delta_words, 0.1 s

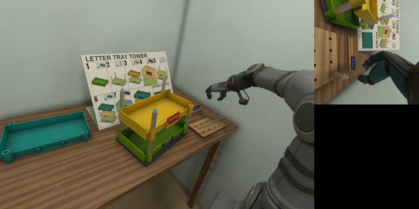R 303 314 641, 23 84 49, -90 -1 43, 25, tips 13 20 104, 20 58 105, 5 58 105. Camera 450, 6 51 86, 99 -12 0

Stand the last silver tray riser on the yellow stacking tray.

R right 23 down 24 away 2 cw 2t499500500i500500500m500500500
